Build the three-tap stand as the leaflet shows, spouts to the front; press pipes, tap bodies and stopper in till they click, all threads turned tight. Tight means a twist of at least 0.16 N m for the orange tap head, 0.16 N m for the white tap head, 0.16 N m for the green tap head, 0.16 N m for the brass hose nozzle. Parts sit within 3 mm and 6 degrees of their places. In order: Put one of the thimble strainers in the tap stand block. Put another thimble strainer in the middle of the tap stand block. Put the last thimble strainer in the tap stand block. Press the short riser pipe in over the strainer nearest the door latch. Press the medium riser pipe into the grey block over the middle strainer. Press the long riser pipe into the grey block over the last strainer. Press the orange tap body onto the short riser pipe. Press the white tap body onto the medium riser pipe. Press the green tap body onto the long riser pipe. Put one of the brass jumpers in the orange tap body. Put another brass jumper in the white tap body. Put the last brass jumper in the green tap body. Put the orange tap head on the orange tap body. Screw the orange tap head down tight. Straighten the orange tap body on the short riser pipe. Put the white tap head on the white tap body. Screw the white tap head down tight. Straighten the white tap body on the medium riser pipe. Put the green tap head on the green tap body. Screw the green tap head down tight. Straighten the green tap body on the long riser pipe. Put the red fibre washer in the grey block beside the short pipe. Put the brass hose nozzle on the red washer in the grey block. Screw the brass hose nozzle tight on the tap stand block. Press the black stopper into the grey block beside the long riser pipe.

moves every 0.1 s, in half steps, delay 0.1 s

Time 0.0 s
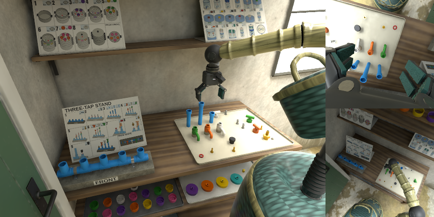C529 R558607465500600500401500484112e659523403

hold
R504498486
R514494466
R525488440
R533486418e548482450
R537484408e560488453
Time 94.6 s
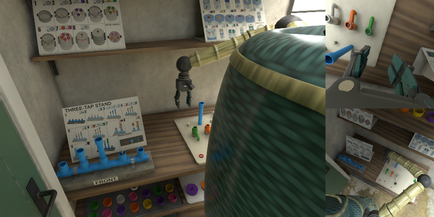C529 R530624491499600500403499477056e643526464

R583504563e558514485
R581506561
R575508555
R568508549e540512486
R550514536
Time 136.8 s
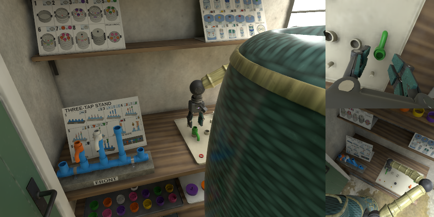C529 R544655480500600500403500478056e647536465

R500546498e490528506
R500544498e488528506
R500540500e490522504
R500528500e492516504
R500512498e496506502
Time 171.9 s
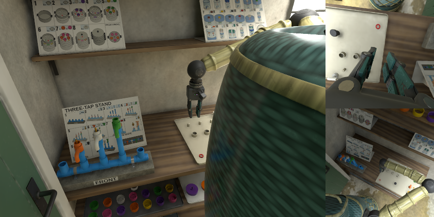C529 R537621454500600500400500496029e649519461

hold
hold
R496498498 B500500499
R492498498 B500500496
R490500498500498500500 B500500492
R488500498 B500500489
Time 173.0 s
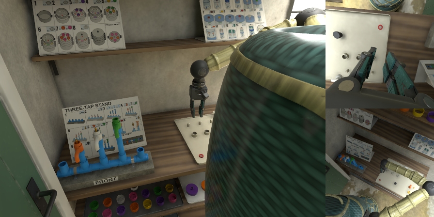C529 R541621455500600500400500499029e652518458

R462500494500492500500e466502512 B500500480
R460500492500492500500e462504514 B500500481
R460500492500492500500 B500500483
R464500494500494500500 B500500486
R468500496500494502500 B500500490
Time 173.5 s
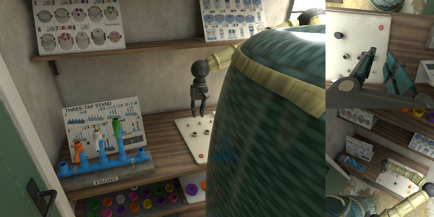C529 R542621455501600500400501499029e653519455

R472498496 B500500494
R476500496500496500500
R480500496
R486500496500498500500
R492498498500498500500
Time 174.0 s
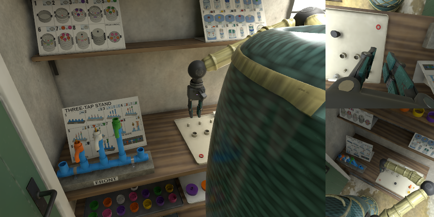C529 R537621454500600500400500497029e649518455

hold
hold
hold
R520506506
R544514514500502500500
R568522523500504500500e566514483
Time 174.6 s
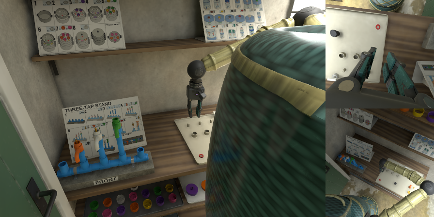C529 R540622455500600500400500496029e652518454

R584526529500504500500e580520477
R592530531500504500500e582526473
R594530531500504500500e580522469
R594530531500504500500e580522465
R594530533500504498500e574522465
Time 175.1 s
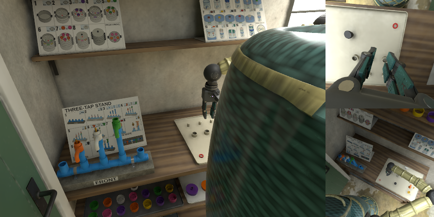C529 R560629462500600499400500500029e670523448

R596530533500506498500e570524463
R596530533e572524459
R594530531502504500500e568522457
R594530531502506500500e562520457
R594530533500506498500e560520457
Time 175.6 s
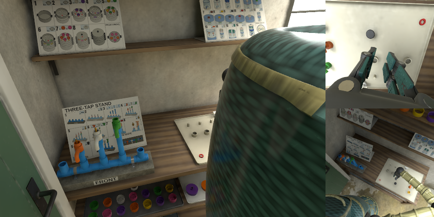C529 R587637472500600500400500504029e691529437

R594530533500504498500e556522457
R592530531500504500500e550522458
R592530533500504500500e548520458
R594530531502504498500e542520460
R594530531502506498500e542520458
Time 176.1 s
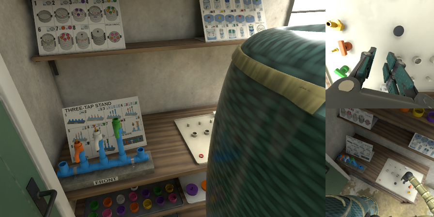C529 R612646481499600499400499508029e706535426

R594528533e536520462
R594528533500504500500
R594530533500506500500
R592532531
R584530529502504498500e520518476
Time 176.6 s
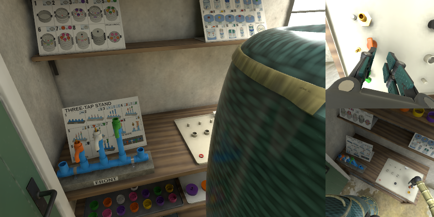C529 R641655491499600499401499513029e716541415

R572530525
R552530516500502498500
R530524510500502498500
R512514504
R502504500
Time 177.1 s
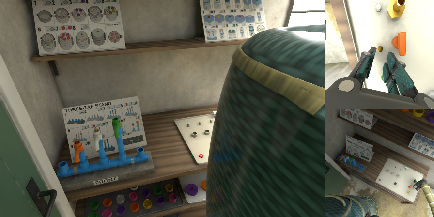C529 R656663496500600499401500516029e718544413

hold
hold
R496516500
R496534500
R496538500
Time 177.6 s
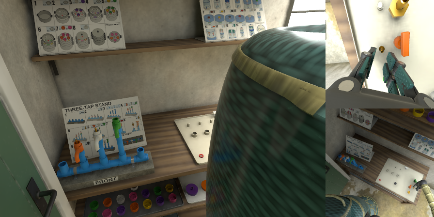C529 R656665496500600500401500516029e717544414

R498530500
R498516498
R498504498
hold
R500498498500500500471
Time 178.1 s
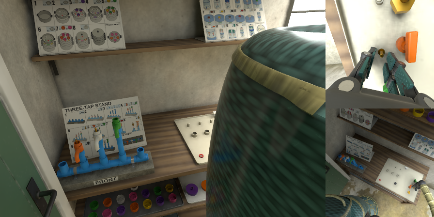C529 R656672496500600500401500516029e715545416

hold
hold
R498500500
hold
hold
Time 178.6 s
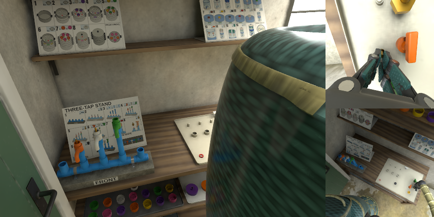C529 R656672496500600500401500516006e715545416

hold
R496476498e510502488
R488450496e518492476
R468430488
R446424479500498500500
R424432473500496500500
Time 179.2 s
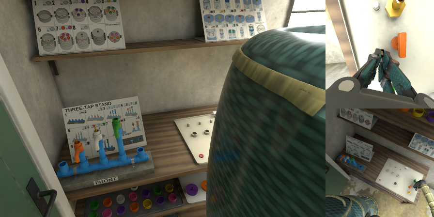C529 R652661494500600500401500515006e718542413

R410448469500494500500
R402460467498494500500e476480528
R402466465498494500500e470486534
R400468463e468484536
R400466463500496500500e462480540
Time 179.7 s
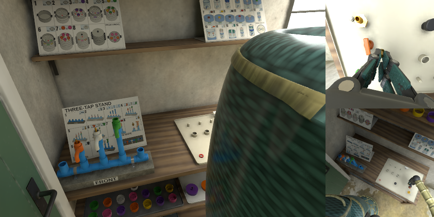C529 R630649487500600500401500511006e713538418

R400468465500494500500e462478540
R400468465500494502500e456480542
R400468465498494502500e452476544
R402468465498494500500e446476545
R402466465500494500500e440476545
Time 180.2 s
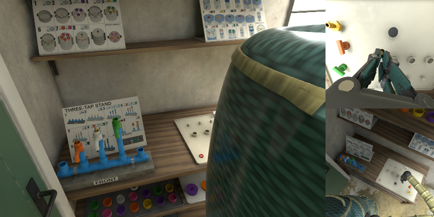C529 R600640476500600500400500505006e698531432

R400466463e440476543
R400468465500496502500e436476543
R402468465498494502500e428474543
R402468465498494500500e428474541
R402468465500494500500e426480539
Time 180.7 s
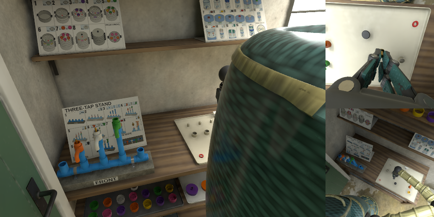C529 R573631466500600500400500501006e679523444

R400468463500494500500e418480539
R400468463500496502500e414478535
R402468465500496502500e414480531
R402466465500494502500e414480527
R402468465500494500500e410478525
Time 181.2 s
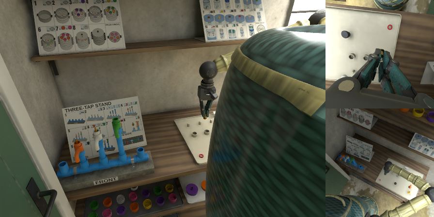C529 R549623457500600500400500496006e660519452

R402468465500494500500e408480521
R400468465e408480517
R402468463498496502500e408482513
R402468465500494502500e410486511
R402468465500494502500e408486507
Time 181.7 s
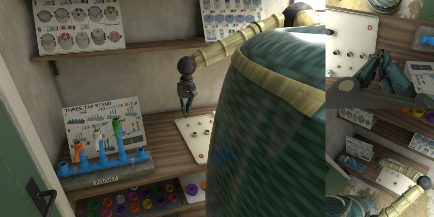C529 R522614448500600500400500492006e634513457

R402468465500494500500e406486503
R402468463500494500500e406488499
R402468463500494502500e408488495
R402468465500496502500e408488491
R402468465500496502500e408490487
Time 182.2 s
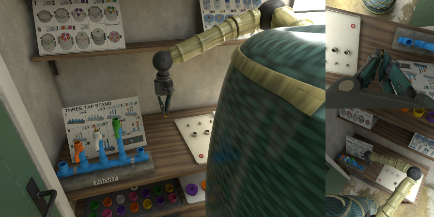C529 R493605437500600500401500486006e603508457

R402468465500494502500e410494485
R402468465500494500500e408494481
R402468463500494500500e408494477
R402470463e412496475
R404470465500496502500e414494471
